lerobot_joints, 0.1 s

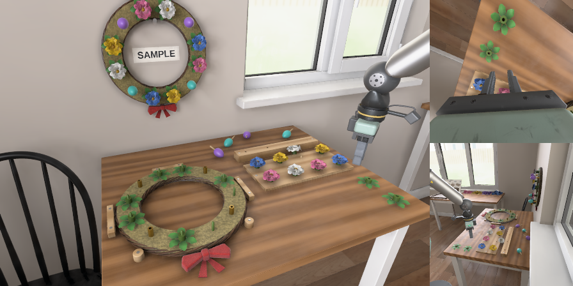R joints 8 13 -8 123 3 44 -10, 427 -109 86, 1 0 -100, 16 99 1, 27. Torso joints 410. Base. Camera 483 645 454, 42 -79 -45, -88 -47 0
{"j1.pos": 8.3, "j2.pos": 13.4, "j3.pos": -8.5, "j4.pos": 122.8, "j5.pos": 3.4, "j6.pos": 43.7, "j7.pos": -10.0, "grip.pos": 24, "t1.pos": 410.3, "forward.pos": 0.0, "left.pos": 0.0, "turn_left.pos": 0.0}

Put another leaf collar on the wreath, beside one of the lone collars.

{"j1.pos": 11.5, "j2.pos": 11.2, "j3.pos": -10.1, "j4.pos": 127.9, "j5.pos": 3.3, "j6.pos": 41.1, "j7.pos": -13.9, "grip.pos": 24, "t1.pos": 410.3, "forward.pos": -0.1, "left.pos": -0.1, "turn_left.pos": 0.0}
